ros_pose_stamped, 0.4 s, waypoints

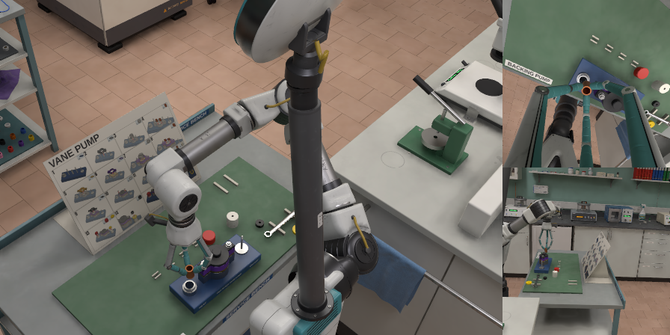R 375 43 133, -1 -5 -100, -3 -100 5, 17, tips 0 -14 200, 13 7 200, -14 8 199. Camera -281 596 1375, 45 -53 -72, -73 -68 5
pose: {position: {x: 0.3745, y: 0.0427, z: 0.1325}, orientation: {x: 1.000, y: -0.014, z: -0.004, w: 0.024}}
gripper: {position: 0.0170}
thumb: {thumb_x: 0.0000, thumb_y: -0.0138, thumb_z: 0.2000}
index: {index_x: 0.0128, index_y: 0.0071, index_z: 0.1996}
middle: {middle_x: -0.0139, middle_y: 0.0084, middle_z: 0.1993}

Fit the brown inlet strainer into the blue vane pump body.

pose: {position: {x: 0.3715, y: 0.0491, z: 0.1074}, orientation: {x: 1.000, y: -0.014, z: -0.004, w: 0.021}}
gripper: {position: 0.0015}
thumb: {thumb_x: 0.0000, thumb_y: -0.0087, thumb_z: 0.1986}
index: {index_x: 0.0063, index_y: 0.0032, index_z: 0.1974}
middle: {middle_x: -0.0071, middle_y: 0.0049, middle_z: 0.1973}
